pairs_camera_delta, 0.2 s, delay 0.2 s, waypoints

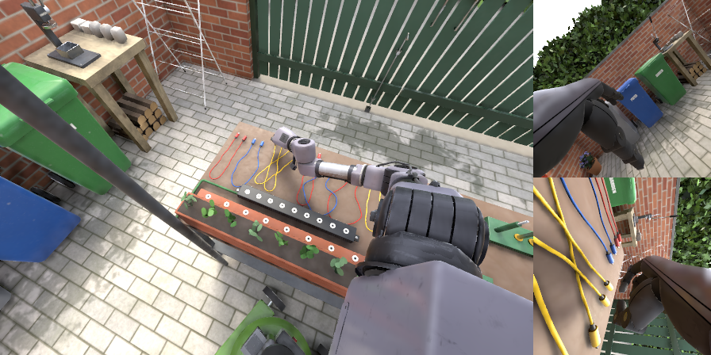R 77 -168 947, 20 -19 96, -89 -44 10, 5, tips 15 32 108, 22 61 110, 5 43 74, -11 40 66, -27 38 60. L -374 525 441, -50 20 84, 66 72 21, 96, tips 15 12 123, 26 -105 124, 5 -106 125, -16 -106 122, -40 -102 103. Base. Head -63 60. Camera 782, 0 -50 -87

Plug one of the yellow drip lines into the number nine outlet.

R: position x=-2 y=+19 z=+30 rotation rx=-0.3 ry=+0.8 rz=-0.3 grip=-5 thumb thumb_x=+1 thumb_y=+5 thumb_z=-2 index index_x=+0 index_y=-5 index_z=-2 middle middle_x=+0 middle_y=+0 middle_z=-3 ring ring_x=+0 ring_y=+0 ring_z=-2 little little_x=+0 little_y=+0 little_z=-2 | L: position x=+0 y=-1 z=-1 rotation rx=+0.1 ry=+0.5 rz=-0.3 | base forward=+0 left=+0 turn_left=+0.0 | head pan=+0.1 tilt=+0.0
